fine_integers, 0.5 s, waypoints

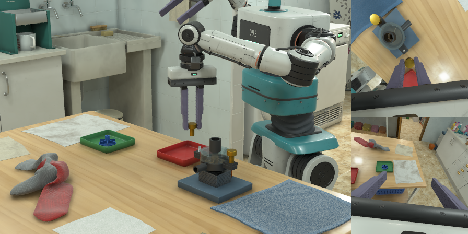R 300 -361 395, 84 7 -54, 14 -98 10, 128. L 494 276 171, 0 0 -100, 99 -16 0, 27. Base. Camera 1131 1721 668, -36 -89 -29, -93 38 -1
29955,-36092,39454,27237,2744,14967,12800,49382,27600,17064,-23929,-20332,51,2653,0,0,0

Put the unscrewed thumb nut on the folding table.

29969,-36153,39451,27245,2743,14967,12800,53034,21323,14218,-30223,-8517,5,1865,-7,0,0
